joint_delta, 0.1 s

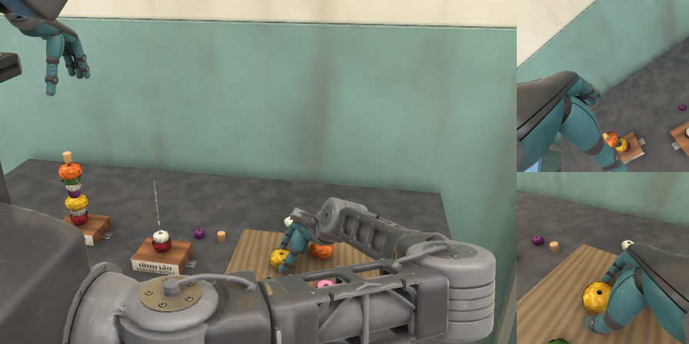R joints 84 65 -102 93 109 -29 13, 594 -268 21, -9 49 -87, 98 18 0, 40, tips 15 9 124, 15 84 126, 7 43 74, -10 40 66. L joints 115 39 -75 95 81 -98 54, 545 148 414, 0 0 -100, -100 0 0, 96, tips 15 12 123, 21 -106 124, 4 -106 125, -13 -107 122. Torso joints 246. Base. Camera -303 -411 681, 88 19 -44, 21 -98 -1

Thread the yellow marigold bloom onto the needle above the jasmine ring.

R500500500501499501501495t499506500i500495500m500500500r500500500 B500500500
